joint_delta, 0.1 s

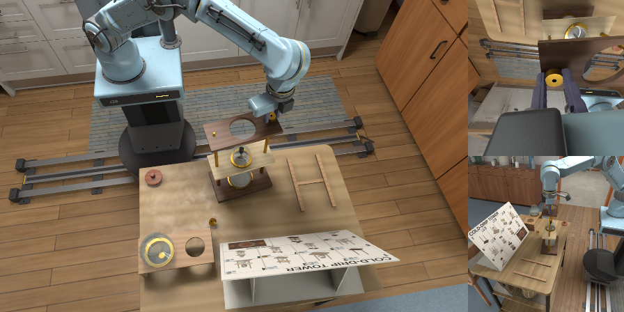R joints -47 47 -1 55 -27 94 -2, 508 466 1069, -1 0 -100, 33 -95 0, 23. Torso joints 530. Base. Camera 1002 275 1742, -49 8 -87, 15 99 0

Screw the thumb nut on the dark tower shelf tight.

R478512438480540514746492 B500500500
